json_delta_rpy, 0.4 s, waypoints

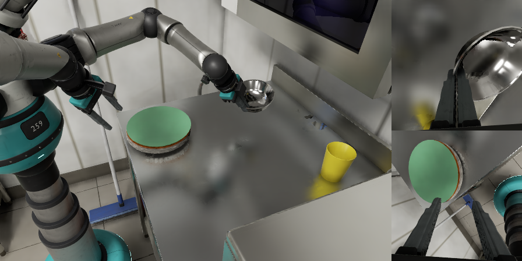R 181 148 204, 5 48 -88, -4 -88 -48, 50. L 469 469 114, 33 49 -81, 3 85 53, 2. Camera 639 -343 660, -31 72 -62, 92 40 0

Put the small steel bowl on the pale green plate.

{"right": {"position": {"x": 0.1, "y": -0.2, "z": 0.1}}, "left": {"position": {"x": -90.8, "y": -67.0, "z": 3.3}, "rotation": {"roll": -5.6, "pitch": -0.5, "yaw": 24.9}, "grip": 0.00}}
